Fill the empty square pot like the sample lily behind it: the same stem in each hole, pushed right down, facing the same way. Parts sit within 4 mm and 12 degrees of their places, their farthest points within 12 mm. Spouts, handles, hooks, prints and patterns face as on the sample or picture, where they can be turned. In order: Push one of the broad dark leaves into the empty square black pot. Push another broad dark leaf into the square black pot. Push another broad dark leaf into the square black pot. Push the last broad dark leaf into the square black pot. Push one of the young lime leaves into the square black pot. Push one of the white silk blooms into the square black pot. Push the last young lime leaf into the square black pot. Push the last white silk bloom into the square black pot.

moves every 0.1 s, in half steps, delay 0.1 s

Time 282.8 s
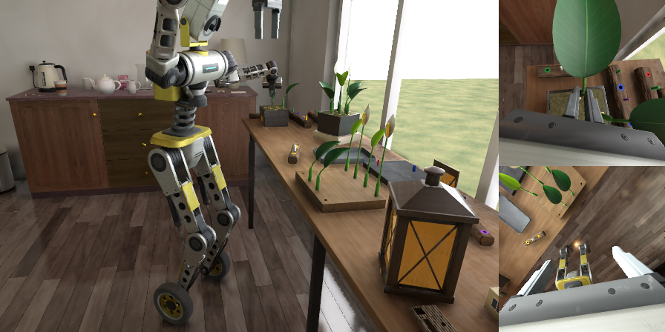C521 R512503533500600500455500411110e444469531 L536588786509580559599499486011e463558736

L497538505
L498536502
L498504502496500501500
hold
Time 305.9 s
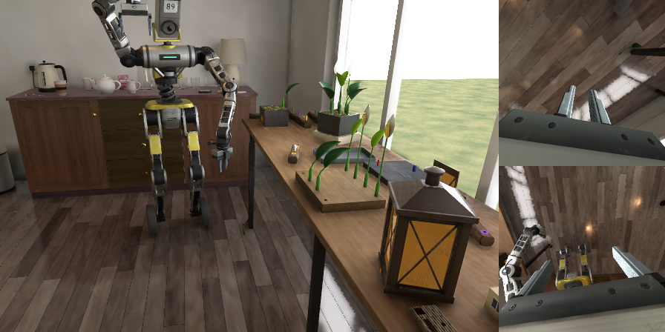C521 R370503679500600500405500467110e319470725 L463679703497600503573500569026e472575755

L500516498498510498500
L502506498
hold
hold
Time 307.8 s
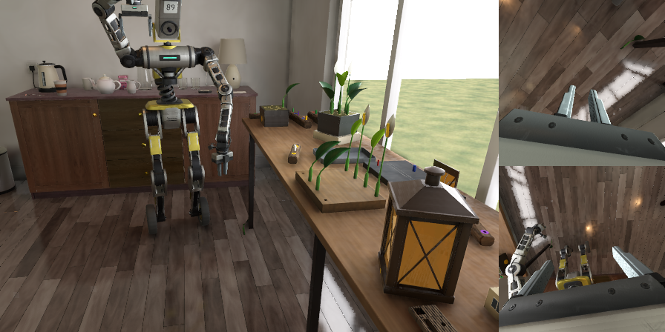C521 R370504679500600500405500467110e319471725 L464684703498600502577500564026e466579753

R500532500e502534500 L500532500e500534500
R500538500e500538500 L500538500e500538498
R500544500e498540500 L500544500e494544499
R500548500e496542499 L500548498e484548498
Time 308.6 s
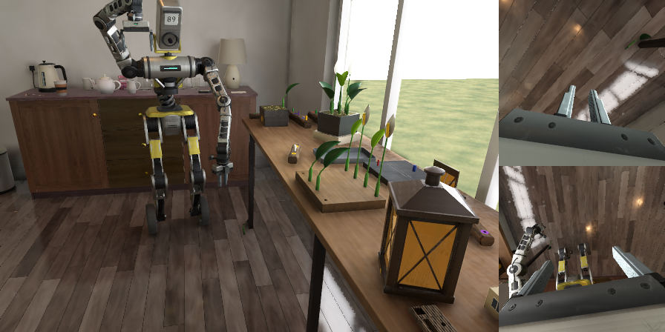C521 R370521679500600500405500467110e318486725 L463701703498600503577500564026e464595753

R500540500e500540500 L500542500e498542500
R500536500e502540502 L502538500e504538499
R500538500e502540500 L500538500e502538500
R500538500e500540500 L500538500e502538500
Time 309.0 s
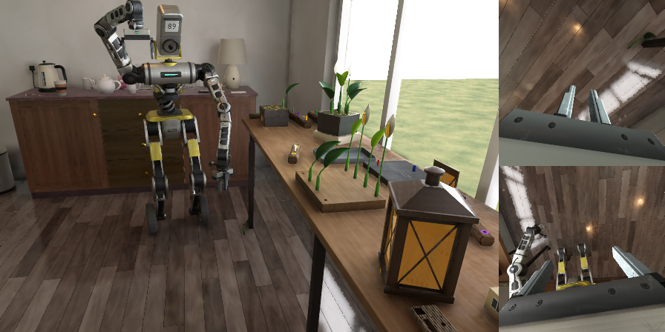C521 R370529679500600500405500467110e318495725 L463710703498600502577500564026e464604753

R500542500e500540500 L500542500e496542501
R500540500e500540500 L502540500e500542500
R500540500e500540500 L500540500e502540500
R500538500e502540500 L500538500e504538499
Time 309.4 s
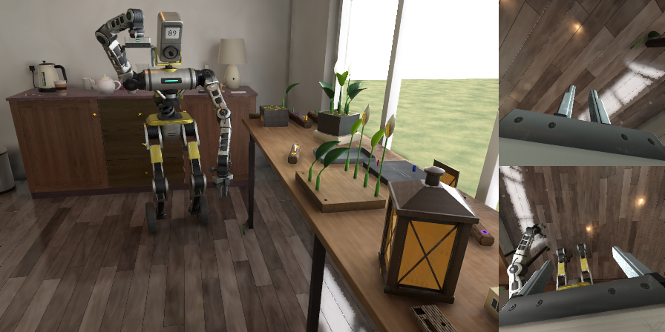C521 R370538679500600500405500467110e318504725 L463718703498600502577500564026e464613753

R500538500e502540500 L500538500e502538500
R500538500e500540500 L500538500e500540500
R500540500e500540500 L500540500e498540500
R500540500e500540500 L500540500e500540500
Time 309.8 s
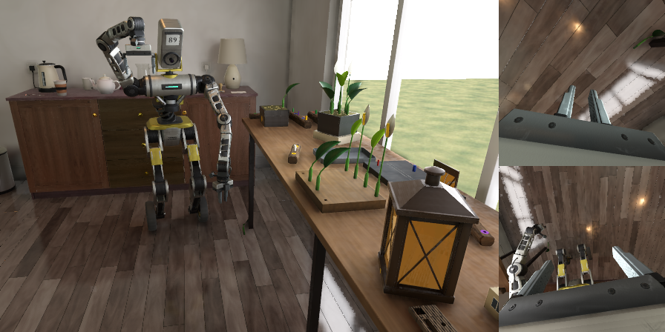C521 R370546679500600500405500467110e318512725 L464727703498600502577500564026e464621753

R500540500e500540500 L500540500e500540500
R500540500e500540500 L500540500e500540500
R500540500e500540500 L500540500e500540500
R500540500e500540500 L500540500e500540500
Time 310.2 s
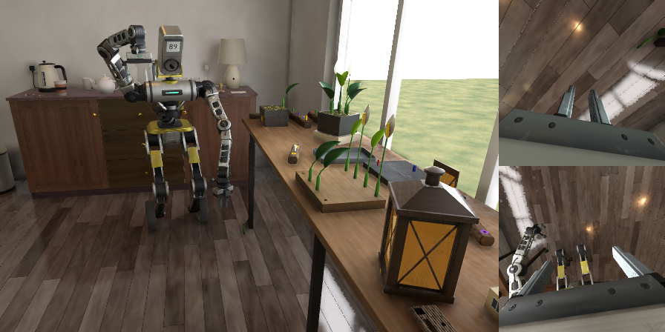C521 R370555679500600500405500467110e318521725 L464735703498600502577500564026e464630753

R500538500e500540500 L500538500e500540500
R500538500e500540500 L500538500e500538500
R500538500e500540500 L500540500e500538500
R500540500e502540502 L500538500e502538500
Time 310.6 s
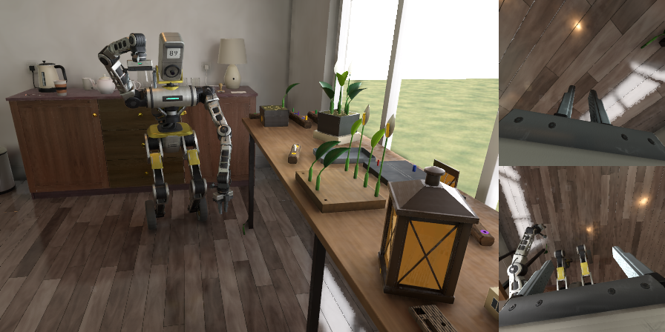C521 R370564679500600500405500467110e318529725 L464744703498600502577500564026e464639753

R500542500e500540500 L500540500e498542500
R500540500e500540500 L500540500e498540500
R500538500e502540500 L498540500e502538500
R500538500e502540502 L500538500e504538499
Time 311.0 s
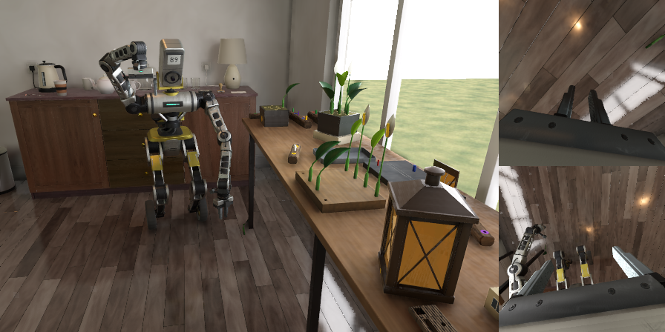C521 R370572679500600500405500467110e318538725 L463753703498600503577500564026e464647753

R500540500e500540500 L500540500e500540500
R500540500e500540500 L500540500e498542500
R500540500e500540500 L500540500e498540500
R500538500e500540500 L500538500e502538500
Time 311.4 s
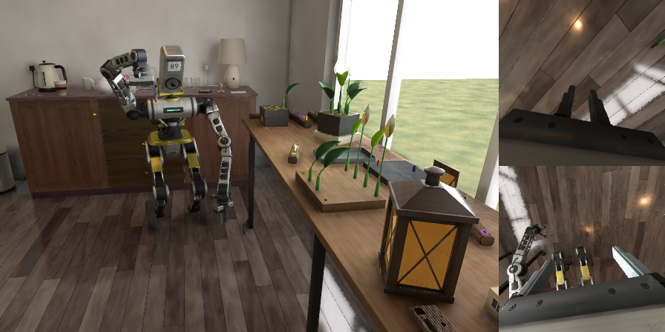C521 R370581679500600500405500467110e318547725 L463761703498600502577500564026e464656753

R500538500e500540500 L500538500e502538500
R500538500e500540500 L500540500e500540500
R500540500e500540500 L500540500e500540500
R500542500e500540500 L500540500e498542498
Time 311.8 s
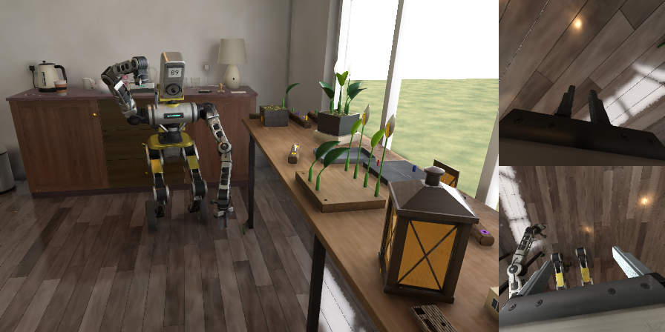C521 R370589679500600500405500467110e319555725 L464769703498600502577500564026e464664753

R500540500e500540500 L500540500e500540500
R500536500e502540502 L498538500e504538499
R500532500e504540501 L500532500e512534500
R500526500e506536501 L502526500e516528502
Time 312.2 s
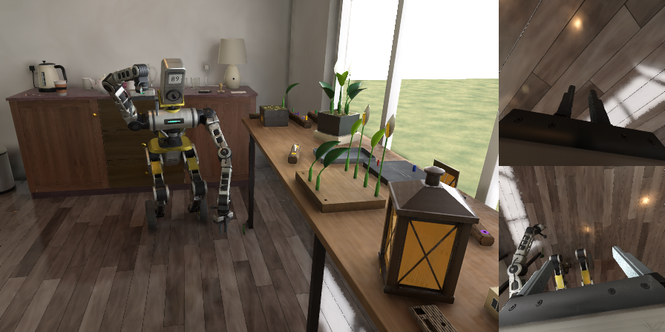C521 R370598679500600500405500468110e319564725 L463778703498600502577500564026e464673753

R500520500e504526501 L502520500e510522501
R500514500e500516500 L502512500e502514500
R500508500e498506500 L498506500e498506498
Le498502498
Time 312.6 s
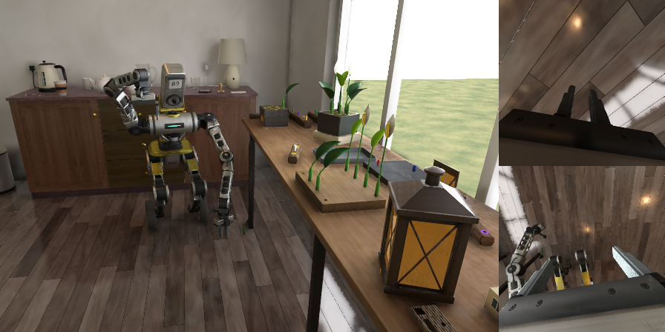C521 R370602679500600500405500467110e319570725 L464782703498600502577500564026e467677753

hold
hold
R500502500 L500502500
R500508500e500508500 L500508500e498510500
R500514500e500516500 L500514500e500516500
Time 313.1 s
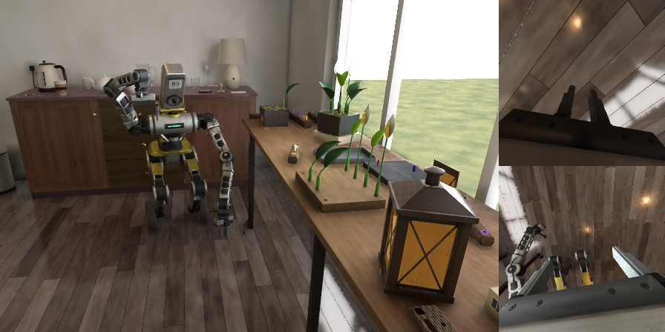C521 R370603679500600500405500467110e319570725 L463783703498600502577500564026e467677753

R500514500e500514500 L500514500e502514500
hold
R500500500
hold
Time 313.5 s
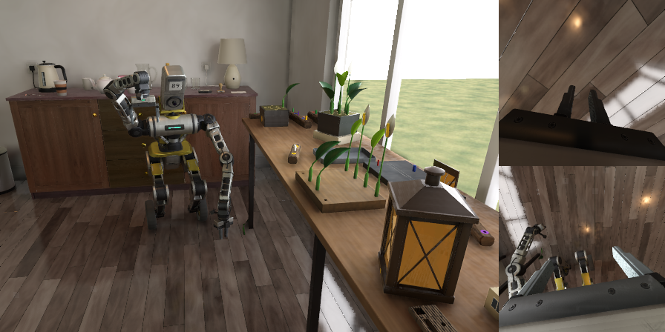C521 R370605679500600500405500468110e319572725 L463785703498600502577500564026e467680753

hold
hold
L508506513502502500497
L518510526502504498497
L535518545501508494500
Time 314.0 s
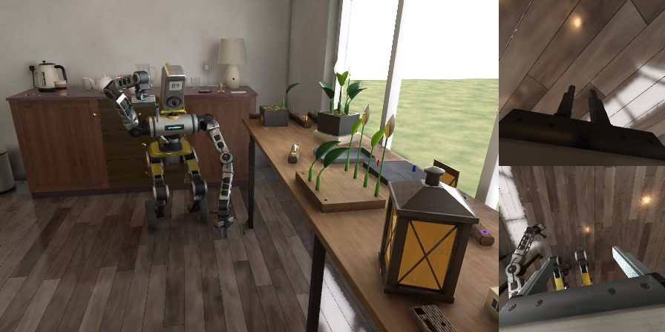C521 R370605679500600500405500467110e319572725 L464785704498600503577500563023e467680754

L547526562501512492500
L553532573503514490500
L555532575503514490500
L555530575503514490500
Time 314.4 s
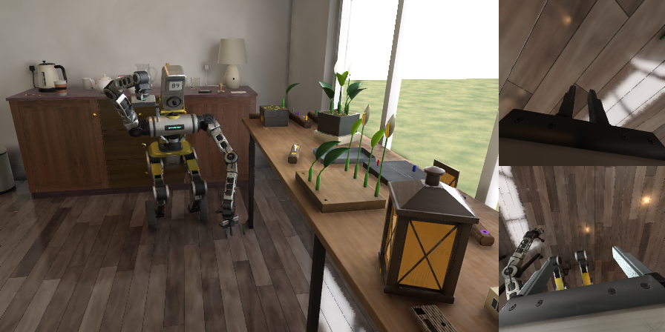C521 R370605679500600500405500467110e319572725 L473790716504600504582494557023e475680760

L557530575503514490500e527500532
L555530575501514490500e523502531
L557530575501512490500e519506534
L555532575501514490500e513510534
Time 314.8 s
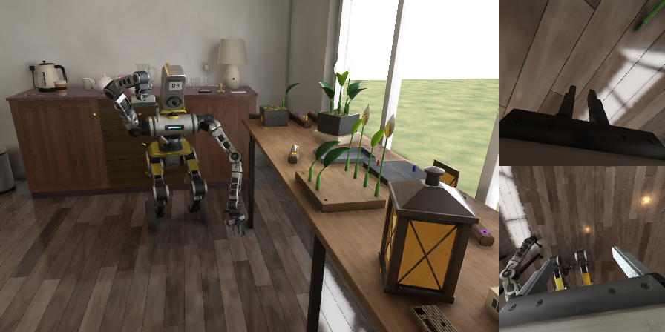C521 R370605679500600500405500467110e319572725 L485797732513599504587487548023e481681767

L555532575501514490500
L550532578501516490500
L542532579501518490500
L524534579501522490500
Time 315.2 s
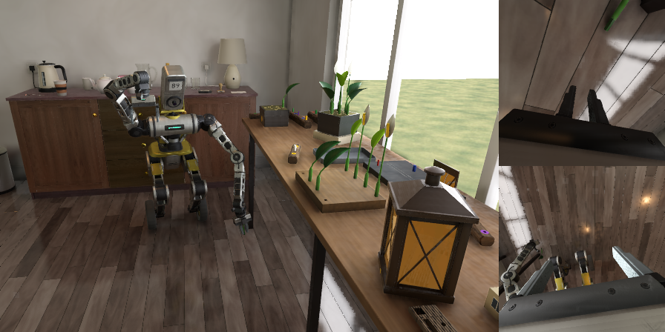C521 R370605679500600500405500467110e319572725 L497804748520598503590480538023e483684775

L506536580499526492500
L492536582499530494500
L485534579497530494500
L483528565497526494500
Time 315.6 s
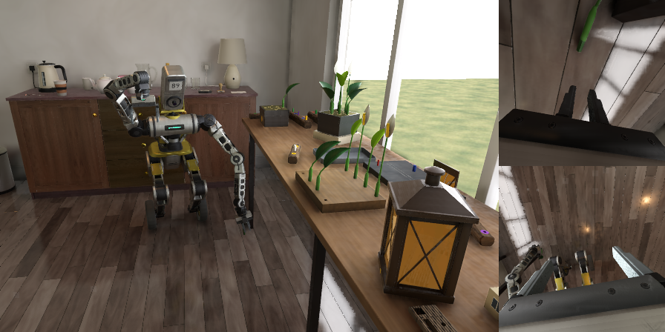C521 R370605679500600500405500467110e319572725 L499811766526596498594475521023e482688784

L487522550499520496500
L492514529499512496500
L496508517498506498500
L499504506
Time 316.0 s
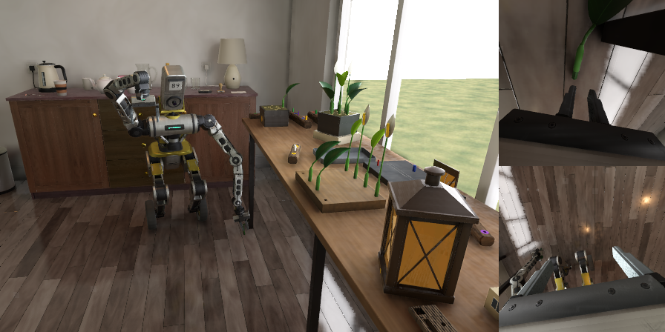C521 R370605679500600500405500467110e319572725 L496816777529596493596472507023e480692792

L500502502500502500500
hold
hold
hold
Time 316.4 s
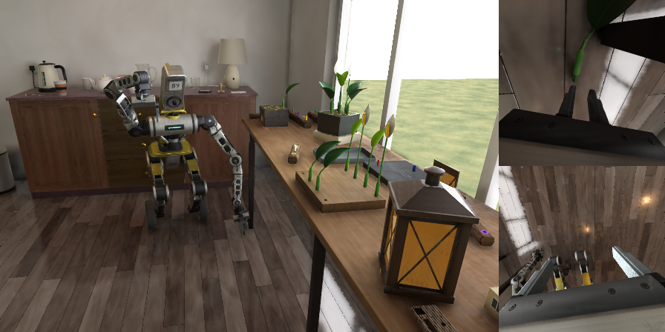C521 R370605679500600500405500467110e319572725 L496817778529595492596472506023e479693793

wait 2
L496504511499500496500
L489508524499502494500
L485516535499504492500
L485520539499504490500
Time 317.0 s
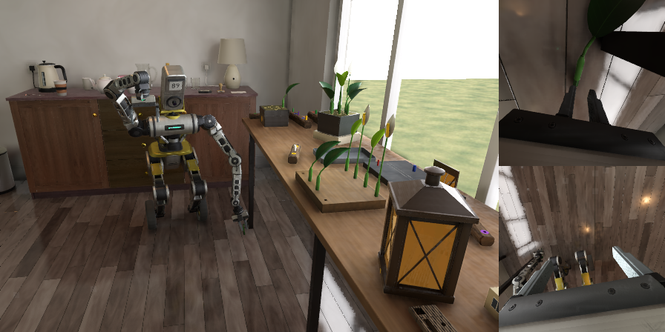C521 R370605679500600500405500467110e319572725 L495818781531595491595469505023e478694795

L489524538499504492500
L496524531499502494500
L501520520
L502512512
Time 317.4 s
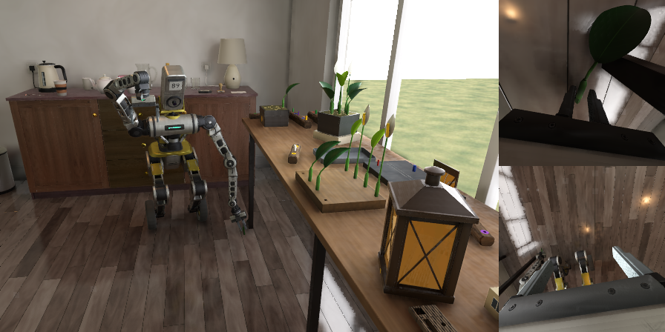C521 R370605679500600500405500467110e319572725 L493823788536593490593464503023e470700799

L503506506
hold
hold
hold
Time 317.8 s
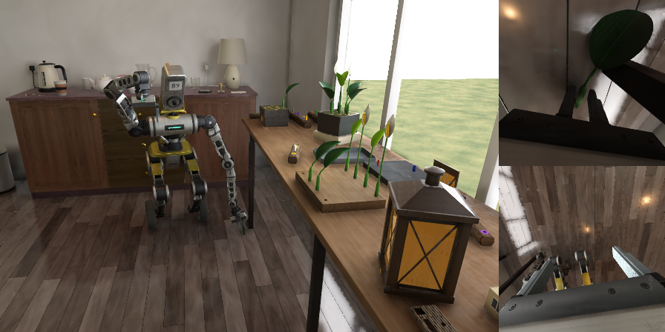C521 R370605679500600500405500467110e319572725 L493824789536593490593464503023e465702800

hold
L500500500500500500477
hold
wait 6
L491490493500500502500
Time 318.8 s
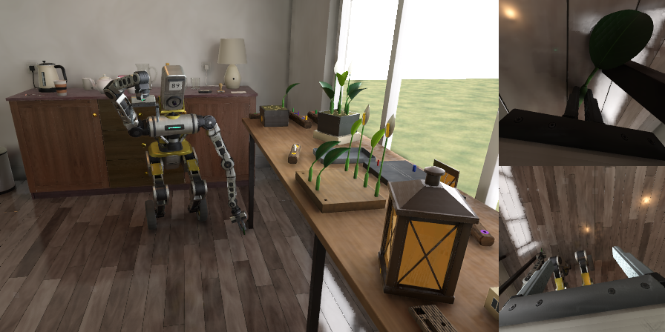C521 R370605679500600500405500467110e319572725 L493824789536593490593464503011e465702800

L482480484503500508500
L474468471504498514500
L463458457505494518500
L465458440507490519500
